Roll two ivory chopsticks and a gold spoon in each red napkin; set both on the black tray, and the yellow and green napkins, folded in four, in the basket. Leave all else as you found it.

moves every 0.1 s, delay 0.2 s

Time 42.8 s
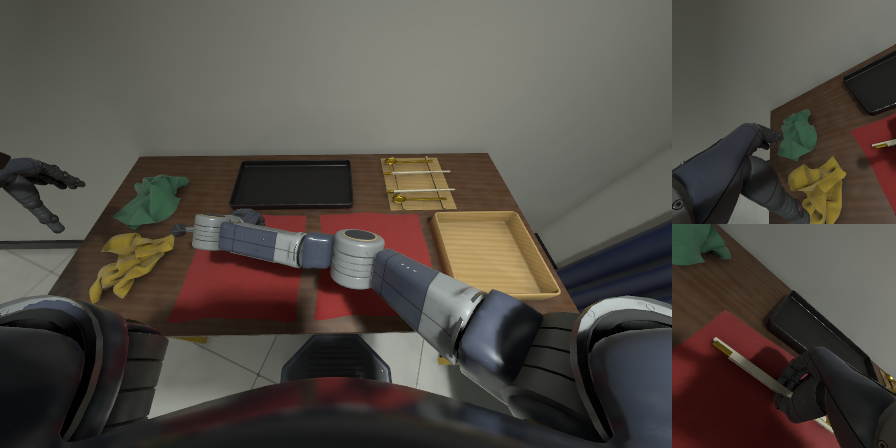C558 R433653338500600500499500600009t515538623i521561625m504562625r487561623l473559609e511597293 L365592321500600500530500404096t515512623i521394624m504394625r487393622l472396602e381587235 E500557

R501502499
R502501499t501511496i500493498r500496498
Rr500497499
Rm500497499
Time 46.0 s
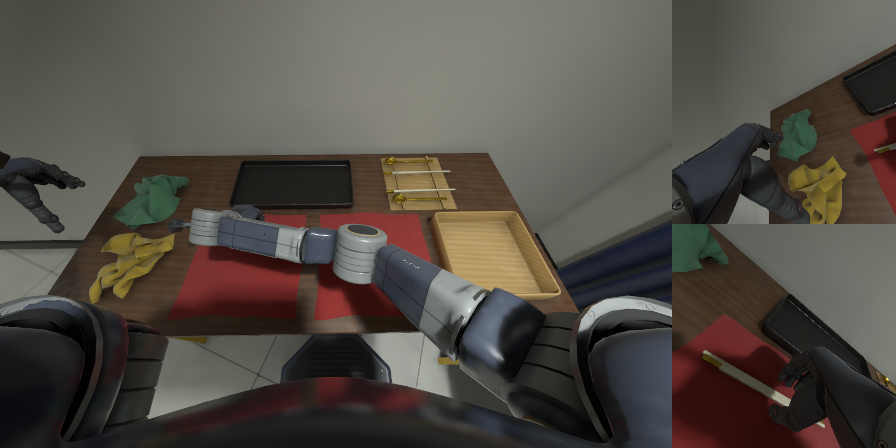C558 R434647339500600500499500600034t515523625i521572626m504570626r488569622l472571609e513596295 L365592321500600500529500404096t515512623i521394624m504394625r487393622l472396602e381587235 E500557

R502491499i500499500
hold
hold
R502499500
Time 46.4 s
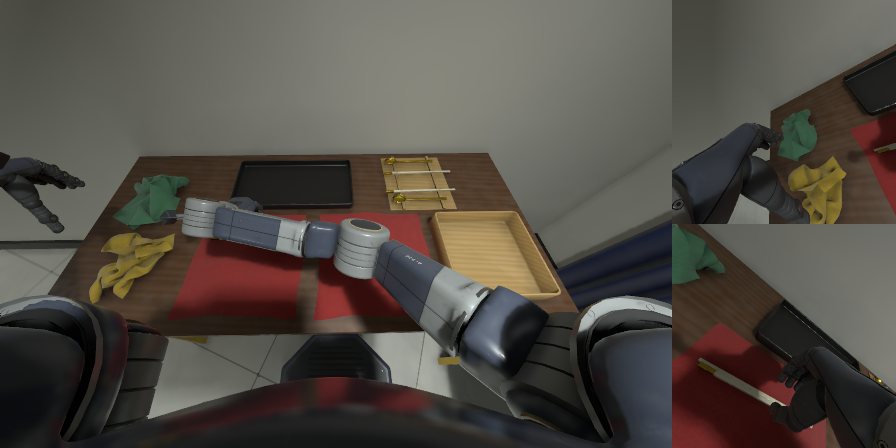C558 R435641339500600500499500600030t515524624i521569625m504569626r488569622l472571609e513594297 L365592321500600500529500404096t515512623i521394624m504394625r487393622l472396602e381587235 E500557

R507498501
R514496502
R525494505
R536492508
R544490511e539512512
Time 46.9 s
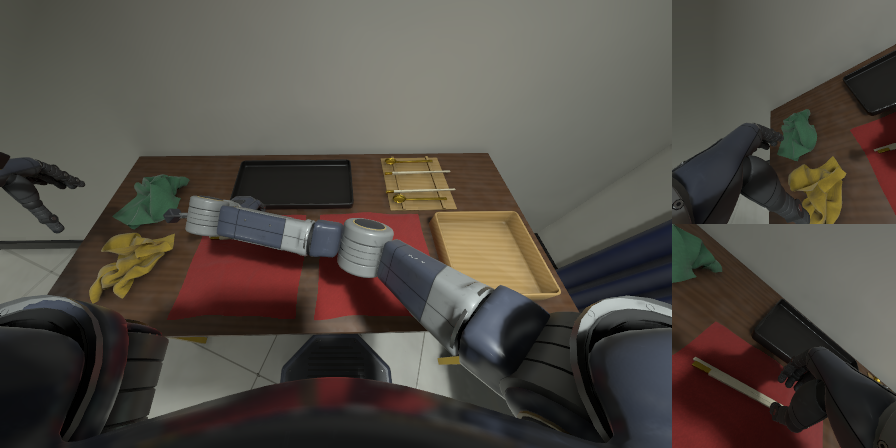C558 R438641340500600500499500600030t515524624i521569625m504569626r488569622l472571609e516595299 L365592321500600500530500404096t515512623i521394624m504394625r487393622l472396602e381587235 E500557

R549490512e542511511
R553491512e544513507
R554492513e544513503
R553493513e542511499
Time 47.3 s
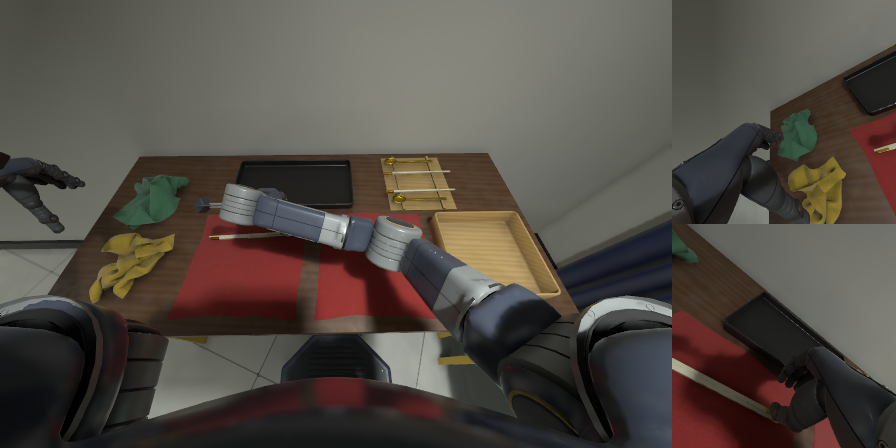C558 R455637345499600500499500600030t515524624i521569625m504569626r488569622l472571609e532601303 L365592321500600500529500404096t515512623i521394624m504394625r487393622l472396602e381587235 E500557

R551495512e539510496
R548498511e536510493
R547500511e535510491
R549500512
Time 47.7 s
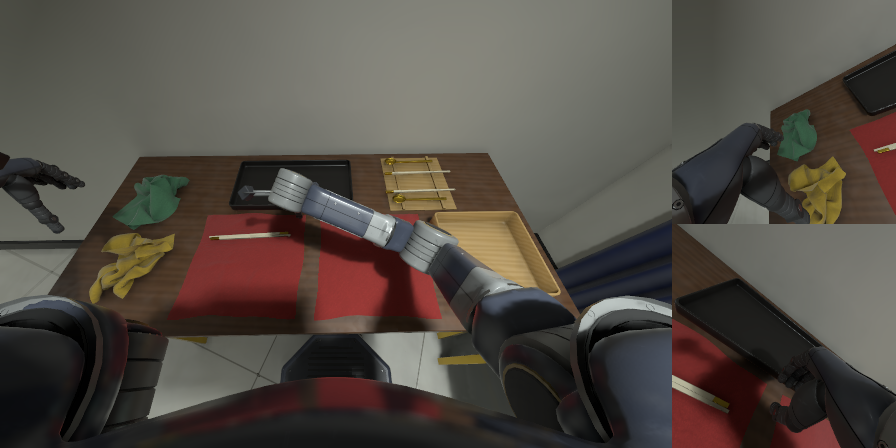C558 R478634350500600500499500600030t515524624i521569625m504569626r488569622l472571609e551607303 L364592321500600500529500404096t515512623i521394624m504394625r487393622l472396602e380587235 E500557

R552501513
R554501514
R555501514e532506483
R555501514e531504483
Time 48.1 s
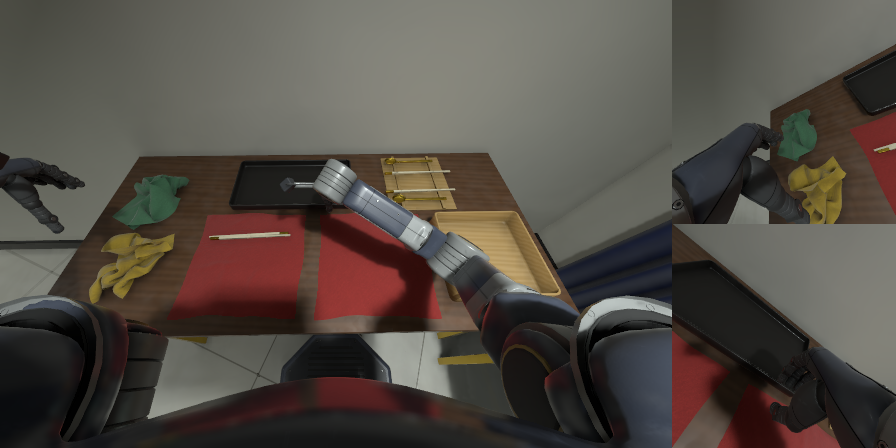C558 R499634356500600500499500600030t515524624i521569625m504569626r488569622l472571609e567611297 L364592321500600500529500404096t515512623i521394624m504394625r487393622l472396602e380587235 E500557

R554501513e527503482
R553502513e524503482
R552502513e521502484
R549503512e518501486
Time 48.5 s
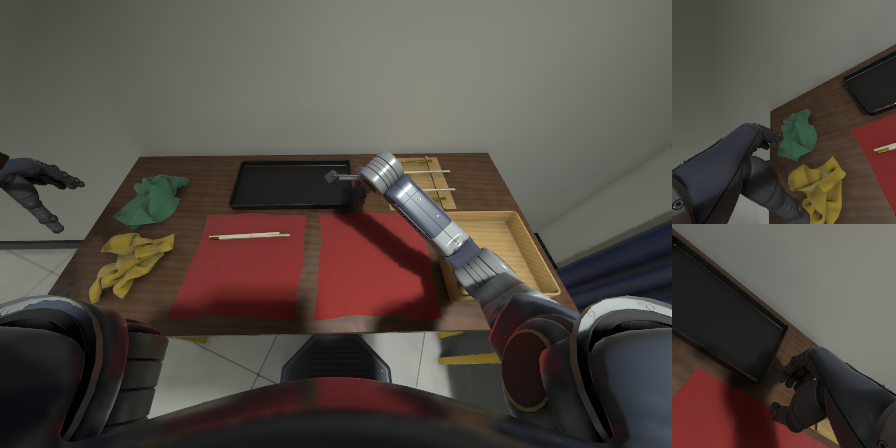C558 R520635362500600500499500600030t515524624i521569625m504569626r488569622l472571609e580614289 L364592321500600500529500404096t515512623i521394624m504394625r487393622l472396602e380587235 E500557

R546503511e516499488
R543503510
R539502508
R533502506
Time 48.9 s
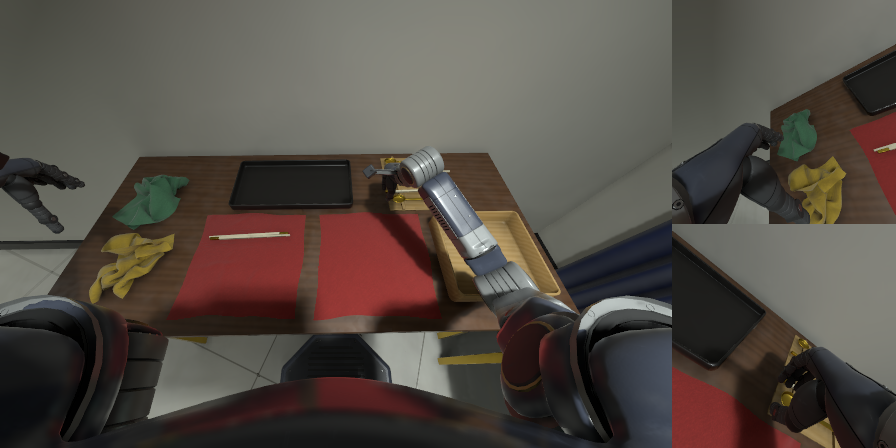C558 R544637368500600499499501600030t515524624i521569625m504569626r488569622l472571609e588614283 L364592321500600500529500404096t515512623i521394624m504394625r487393622l472396602e380587235 E500557

R528504505
R523506504
R521509503
R518512502
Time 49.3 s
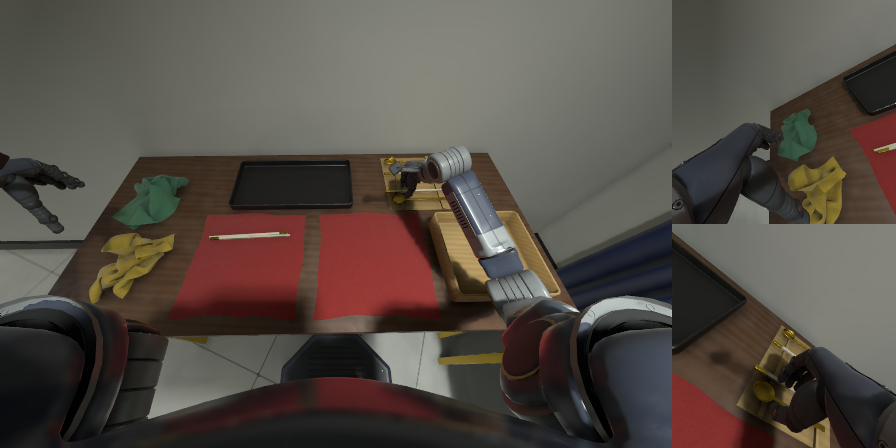C558 R558638371500600499499501600030t515524624i521569625m504569626r488569622l472571609e592614279 L364592321500600500530500404096t515512623i521394624m504394625r487393622l472396602e380587235 E500557

R517514502
R515515501e503501494
R513515501
R510511500
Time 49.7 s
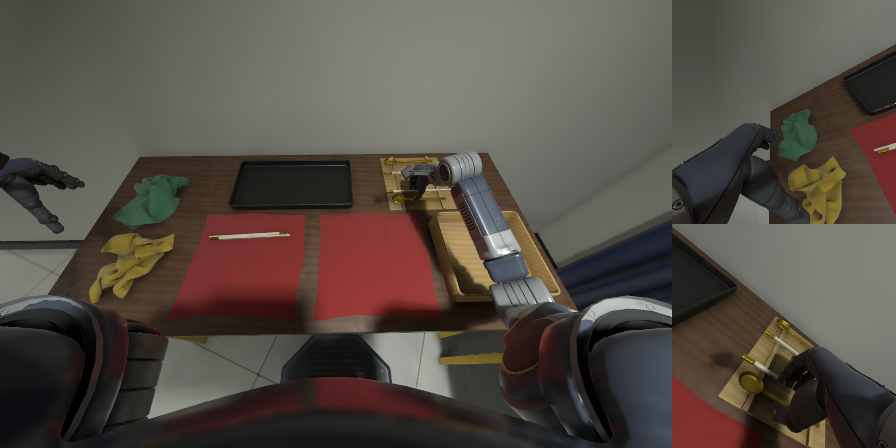C558 R567643373500600499499501600030t515524624i521569625m504569626r488569622l472571609e592615277 L364592321500600500529500404096t515512623i521394624m504394625r487393622l472396602e380587235 E500557

R506508500
hold
hold
hold
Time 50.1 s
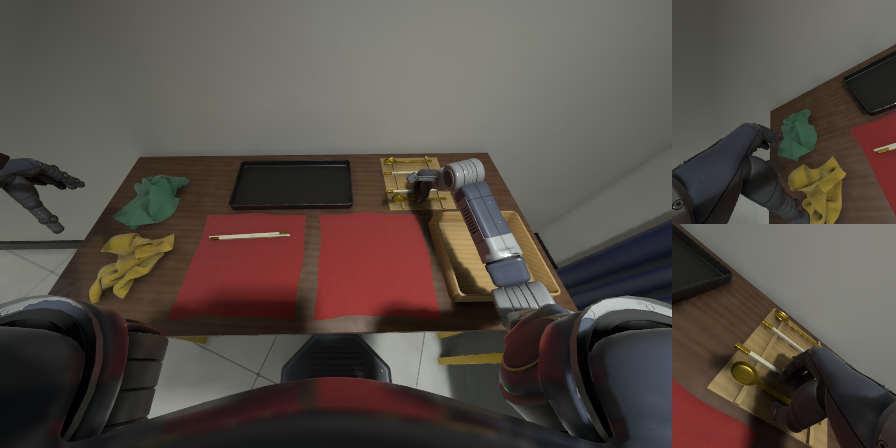C558 R571648374500600499499501600030t515524624i521569625m504569626r488569622l472571609e593616275 L364592321500600500529500404096t515512623i521394624m504394625r487393622l472396602e380587235 E500557

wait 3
R500500499
hold
hold
R500499499
hold
R501501499
R501504499
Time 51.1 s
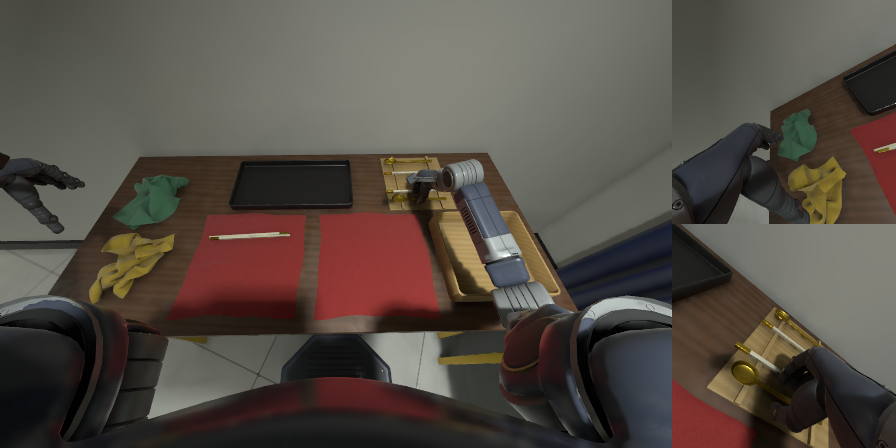C558 R571649374500600500499500600030t515524624i521569625m504569626r488569622l472571609e593616275 L364592321500600500530500404096t515512623i521394624m504394625r487393622l472396602e380587235 E500557

R501507499
R500508499
R500507499
R501505499
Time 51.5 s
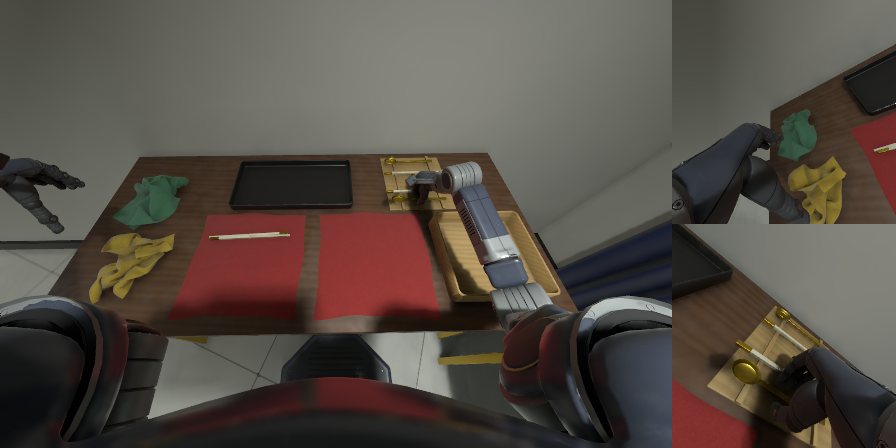C558 R571651374500600500499500600030t515524624i521569625m504569626r488569622l472571609e592616274 L364592321500600500529500404096t515512623i521394624m504394625r487393622l472396602e380587235 E500557

hold
R501504498
hold
hold
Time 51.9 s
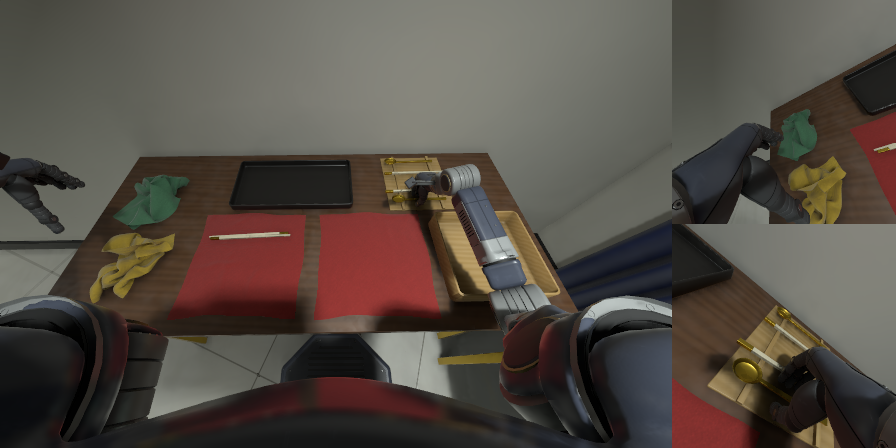C558 R571652374500600501499499600030t515524624i521569625m504569625r488569622l472571609e592617274 L364592321500600500530500404096t515512623i521394624m504394625r487393622l472396602e380587235 E500557

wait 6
Rm501501500
hold
hold
hold
Rt500503500i500497500m500498500r500497500l500497500
Ri500499500m499500500
R500504499t501508499i500496499m500499500
Rt501513497i500494499m500497500
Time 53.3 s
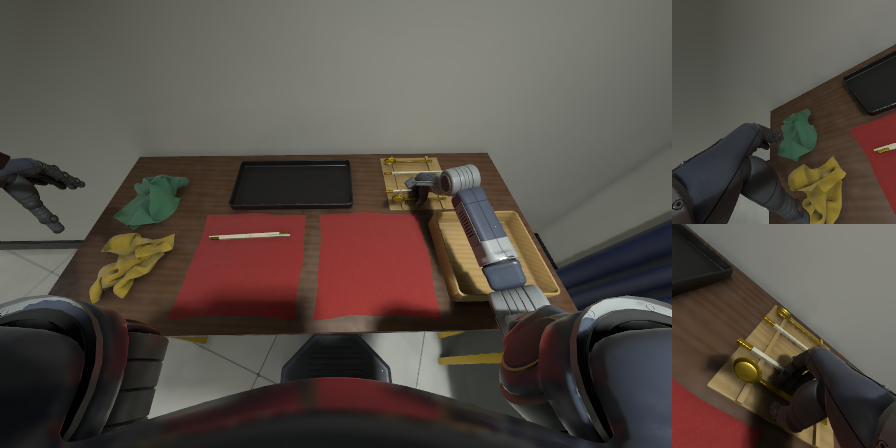C558 R571652374500600501499499600029t515525624i521568625m505569625r488569622l472571609e592617274 L364592321500600500529500404096t515512623i521394624m504394625r487393622l472396602e380587235 E500557

Rt501512497i500493499m500497500
Rt500508498i500495499m500497500
Rt499494502i500500501m500499501r500496500l501496500
Rt499494503i500500501m500498501r500495500l501495500
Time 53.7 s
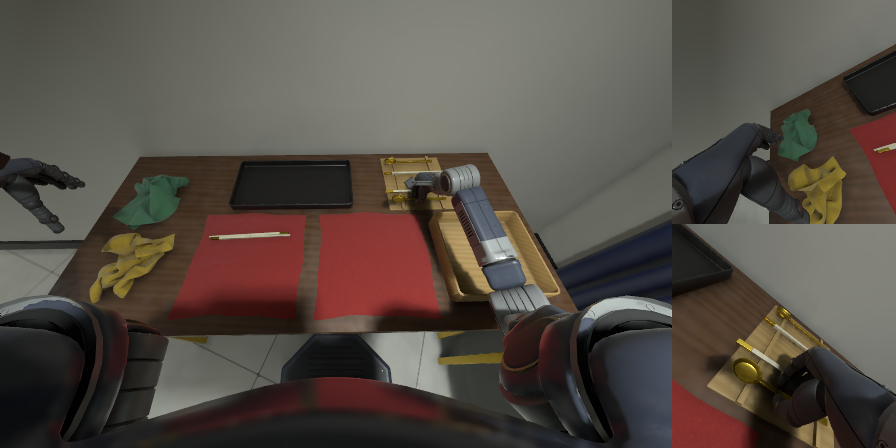C558 R571652374500600501499499600011t516537622i521562624m504565624r488567622l472568609e592617274 L364592321500600500530500404096t515512623i521394624m504394625r487393622l472396602e380587235 E500557

Rt499493502i500503501m500503501l500496500
Rt500503500i500499500m500502501r500498500
R501501499t501510497i500495498m500499500
Rt501513496i500493498m500496499
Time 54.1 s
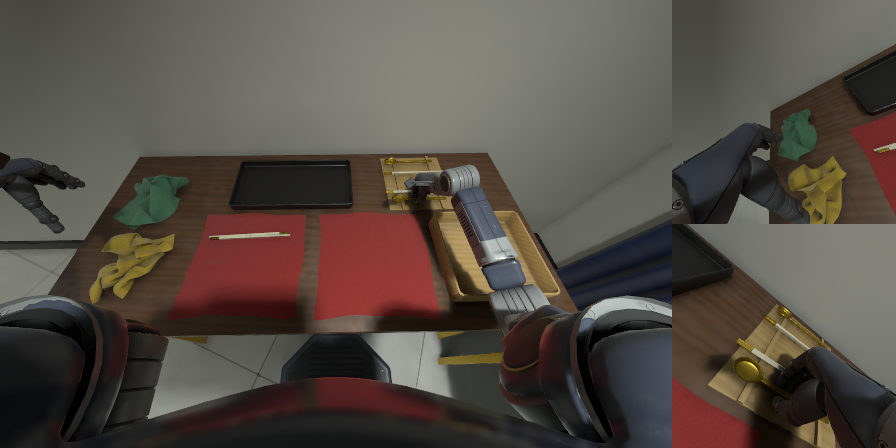C558 R571653374500600500499500600014t515533624i521561625m504561624r488562622l473564609e592617274 L364592321500600500530500404096t515512623i521394624m504394625r487393622l472396602e380587235 E500557

Rr500496500l500496500
hold
Ri500495499r500497499
Rr500498499
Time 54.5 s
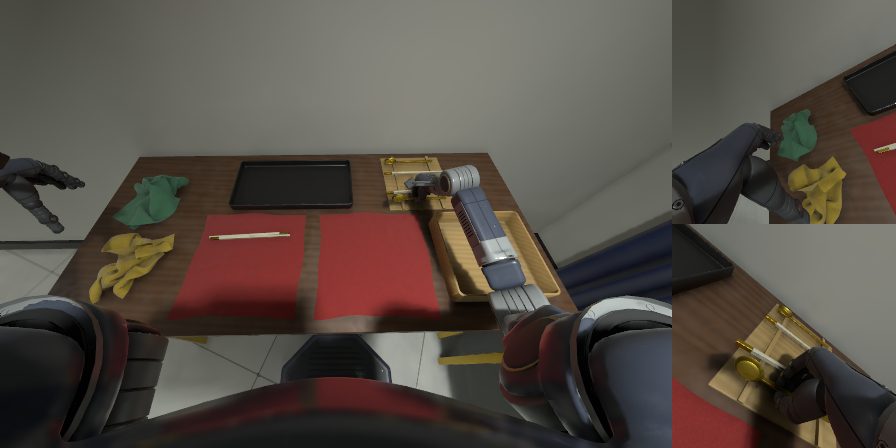C558 R571653374500600500499500600005t516540622i521559624m504560624r488561622l472562609e592617274 L364592321500600500529500404096t515512623i521394624m504394625r487393622l472396602e380587235 E500557

Rl500499500
Rt500507498i499494498m500499500r500499500
hold
Rl500499500
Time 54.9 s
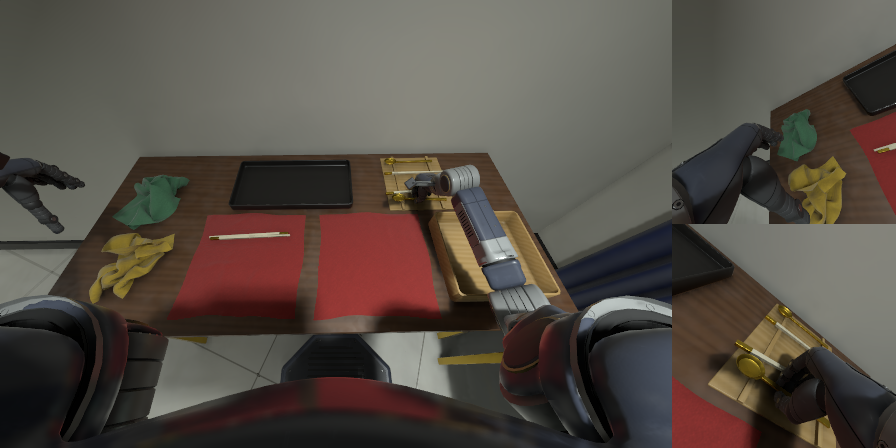C558 R571653374500600500499500600004t516540622i521558625m504560624r487559622l472559609e592617274 L364592321500600500529500404096t515512623i521394624m504394625r487393622l472396602e380587235 E500557

R500497498m500498500r500498499
R500494498
R499489498i500493498
R499485496t501508498l501499500
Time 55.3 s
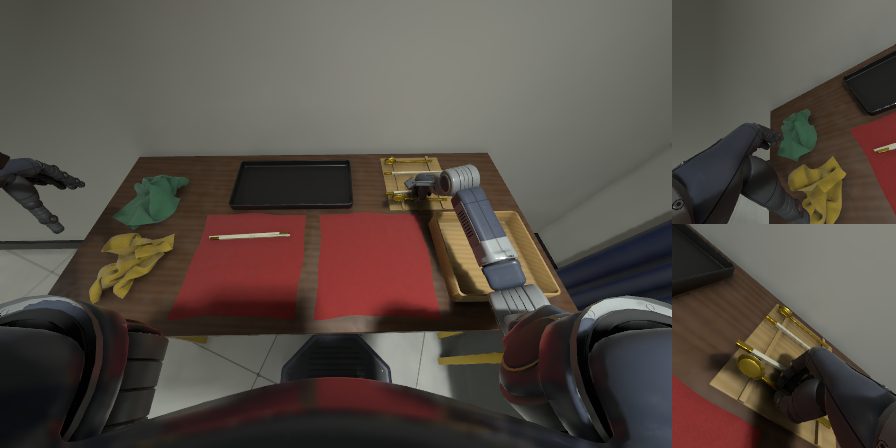C558 R570652373500600499499501600004t516540622i520558625m504559624r487558621l472558609e592617274 L364592321500600500529500404096t515512623i521394624m504394625r487393622l472396602e380587235 E500557

R498483496r501500500
R499484496i500493498m500498499
R498488497t500509497i500492498l500499500
R500492498
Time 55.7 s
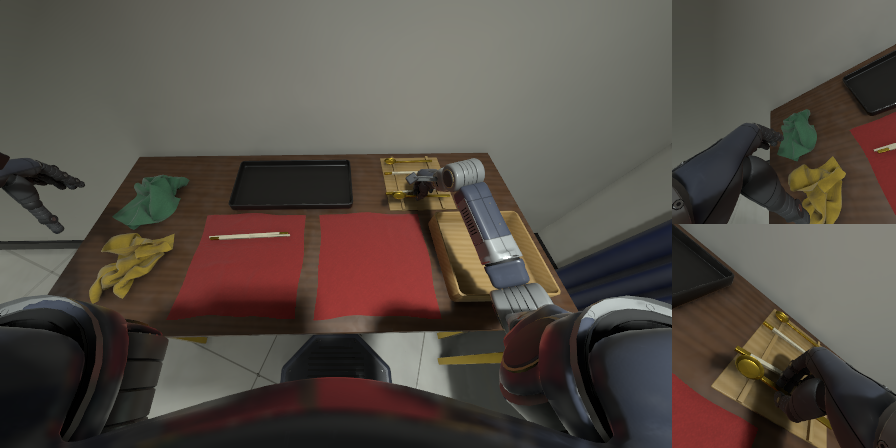C558 R570646372500600500499500600004t516540623i521558625m504559624r488558621l473557609e593616274 L364592321500600500530500404096t515512623i521394624m504394625r487393622l472396602e380587235 E500557

R500495499
hold
hold
hold
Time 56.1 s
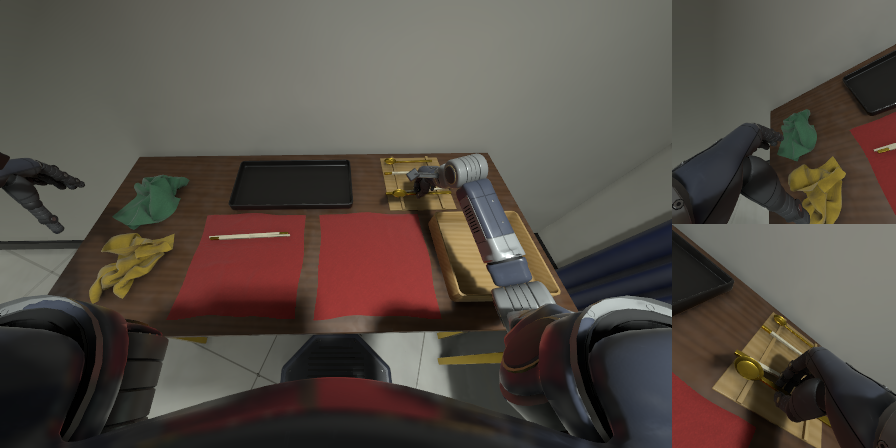C558 R569643372500600500499500600004t516540623i521558625m504559624r488559621l473556609e593616275 L364592321500600500529500404096t515512623i521394624m504394625r487393622l472396602e380587235 E500557

R495497496e502499500
R487494493
R478491490
R468489487
R461488484
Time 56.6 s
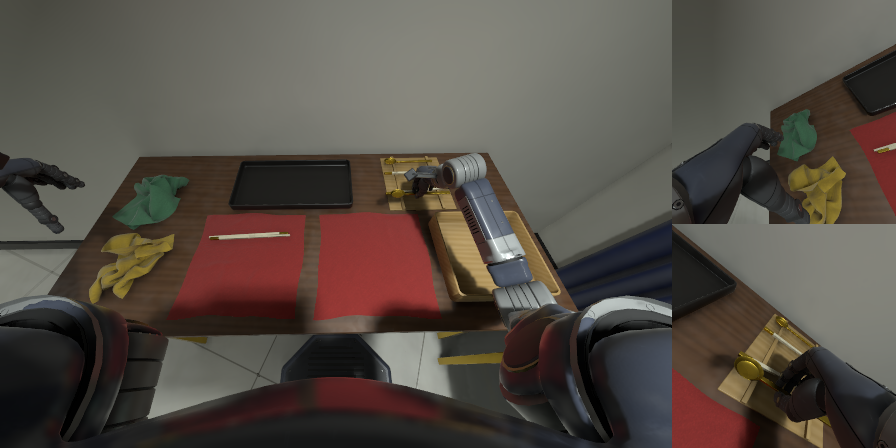C558 R567642371500600500499500600004t516540623i521558625m504559624r488559621l473556609e593615275 L364592321500600500529500404096t515512623i521394624m504394625r487393622l472396602e380587235 E500557

R457488483e491501508
R457490484t500510497i499491497m500497500r499500500l500499500e490500510
R458493485e488500512
R458497485e486501512
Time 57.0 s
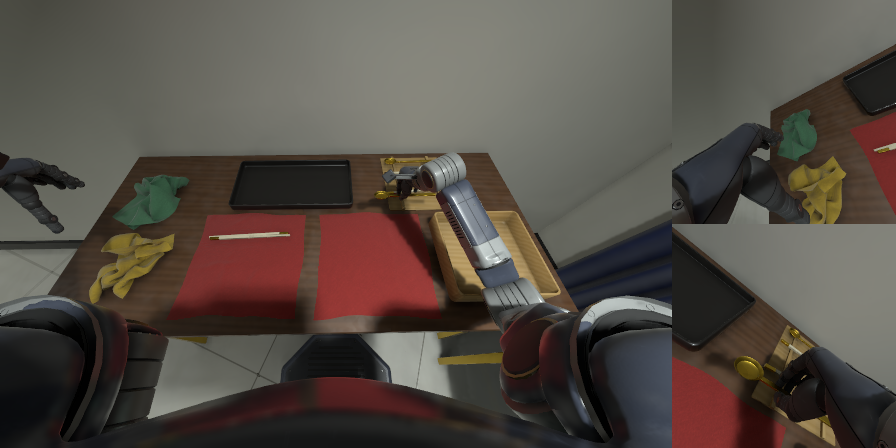C558 R550637364500600500499500600004t516540623i521558625m504559624r488559621l473556609e589617277 L364592321500600500530500404096t515512623i521394624m504394625r487393622l472396602e380587235 E500557

R457499486t501512496i500491497m500497499r500498499l500499500e485500514
R455500487
R453500487500499501500
R451500487
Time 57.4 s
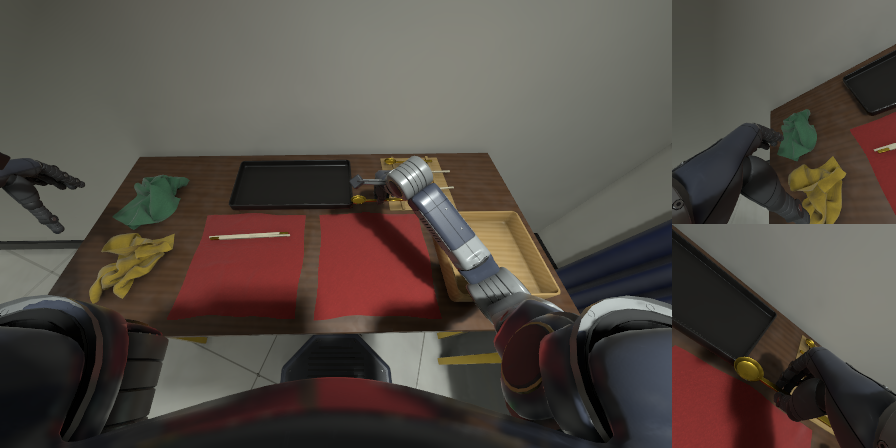C558 R531636358500600500499500600003t515540624i520557625m504558625r487559621l472555609e583617282 L364592321500600500529500404096t515512623i521394624m504394625r487393622l472396602e380587235 E500557

R450501487r501500500e474494521
R449501487e472491523
R448501487
R448501488
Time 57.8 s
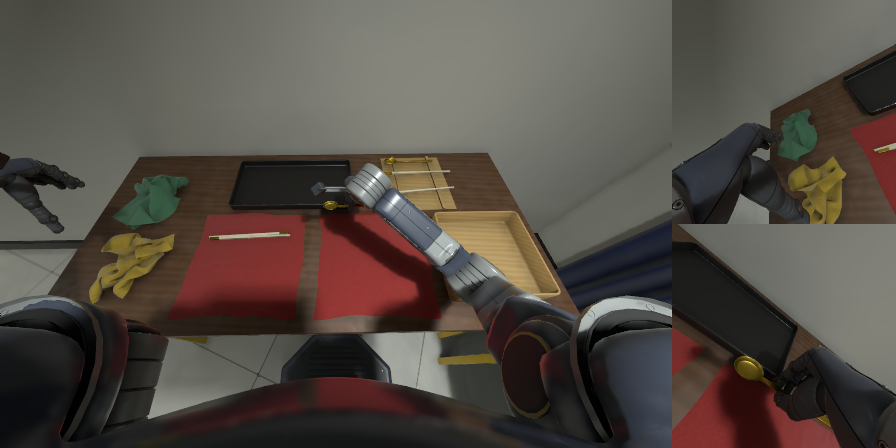C558 R510636353500600500498500600003t516540624i521558626m504558625r488558621l472555609e573616290 L364592321500600500530500404096t515512623i521394624m504394625r487393622l472396602e380587235 E500557

R449501488
R450502488
R452502489m501496498r499500500e462486512
R455502490e463485510
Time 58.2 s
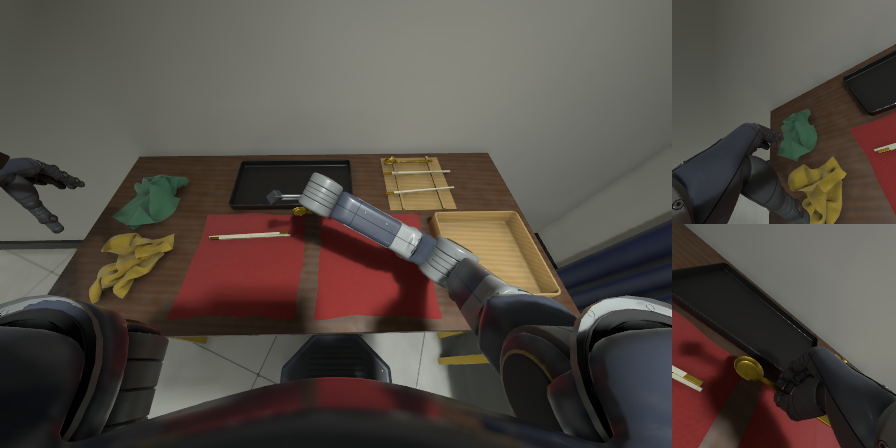C558 R487637348500600499498501600003t516540624i521557626m504558625r488559621l472555609e558612298 L364592321500600500529500404096t515512623i521394624m504394625r487393622l472396602e380587235 E500557

R458502491e464487506
R461503491e466489503
R465502493
R468503494
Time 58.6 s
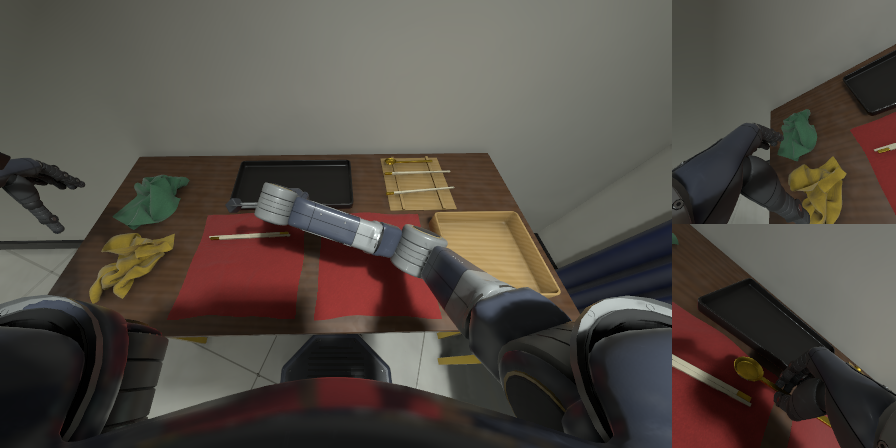C558 R466638344500600499498501600003t516540624i521557625m504558625r487559621l472555609e542606302 L364592321500600500530500404096t515512623i521394624m504394625r487393622l472396602e381587234 E500557

R469505494
R470507494500499500500
R471508495
R475509495501498501500
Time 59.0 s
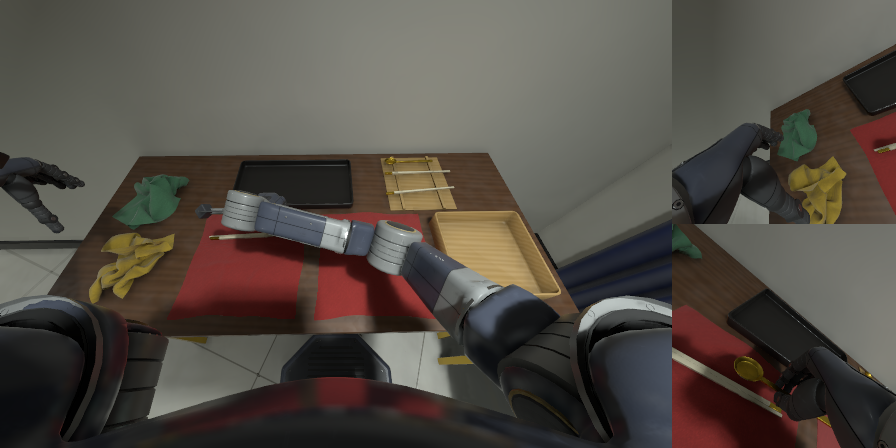C558 R451640341500600499498501600003t516540624i521557625m505558625r487559621l472555609e529602301 L365592321500600500530500404096t515512623i521394624m504394625r487393622l472396602e380587235 E500557

R479509496501498501500
R485509497
R490508497
R496508498
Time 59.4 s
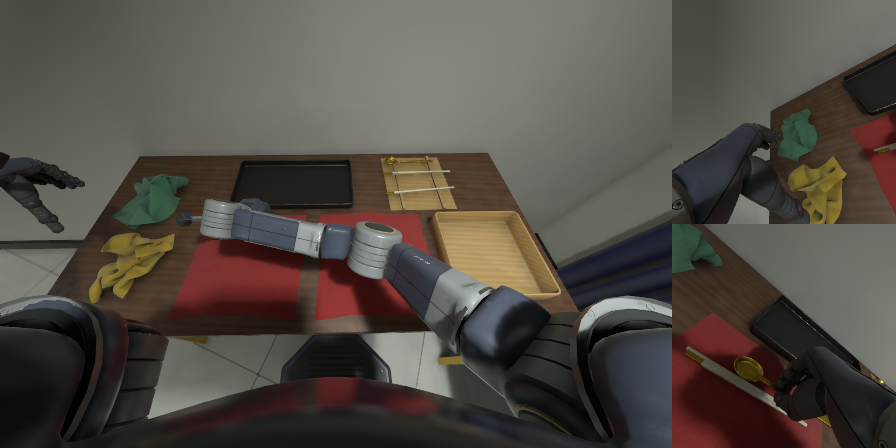C558 R440644340500600500496500600003t516540624i521557625m505558625r487559621l472555609e519598298 L365592321500600500530500404096t515512623i521394624m504394625r487393622l472396602e381587235 E500557

R500508499
R501509499
R501508499
R501506499
